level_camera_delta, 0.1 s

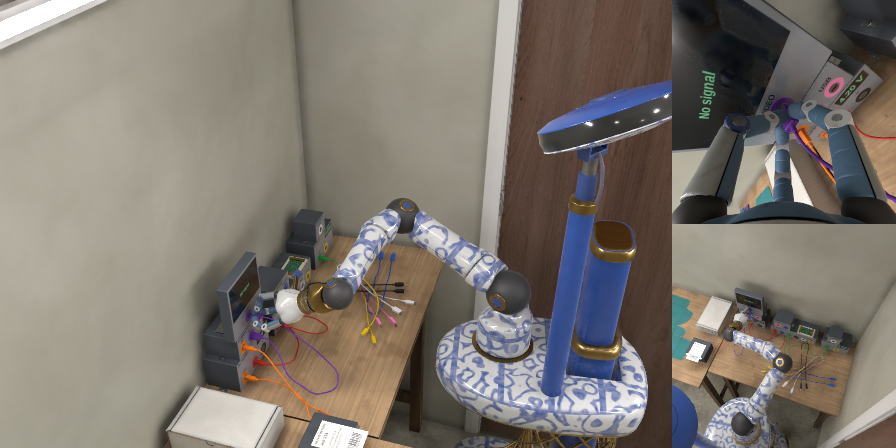R -254 1152 1387, -85 44 29, 39 89 -21, 7, tips 0 -4 143, 14 5 144, -15 6 143. Base. Camera 2189, -2 54 84, 100 4 0

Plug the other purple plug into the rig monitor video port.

R494504504502501505499t500504497i468492479m531492480 B500500500
